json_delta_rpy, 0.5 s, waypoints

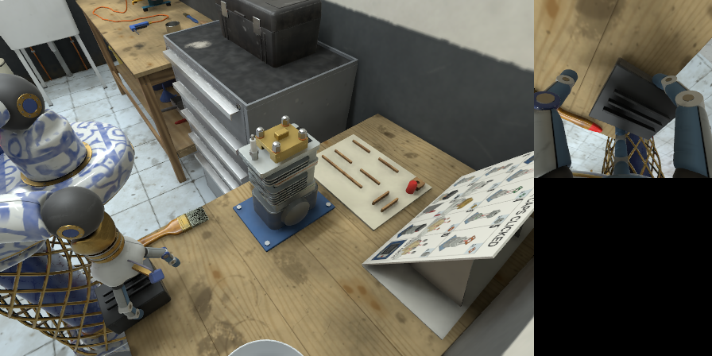R 116 -360 49, 1 1 -100, -100 -4 -1, 111, tips 0 -77 147, 51 25 150, -52 24 150. Base. Camera 215 -724 622, 35 58 -73, 83 -56 -4

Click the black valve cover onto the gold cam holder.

{"arm": {"position": {"x": 2.6, "y": 0.0, "z": 38.0}, "rotation": {"roll": 0.0, "pitch": -0.1, "yaw": 1.3}, "grip": 0.68, "thumb": {"thumb_x": 0.0, "thumb_y": 0.1, "thumb_z": -0.5}, "index": {"index_x": -18.8, "index_y": -2.2, "index_z": -0.1}, "middle": {"middle_x": 18.0, "middle_y": -2.1, "middle_z": 0.0}}, "base": {"forward": -0.1, "left": 0.0, "turn_left": 0.0}}
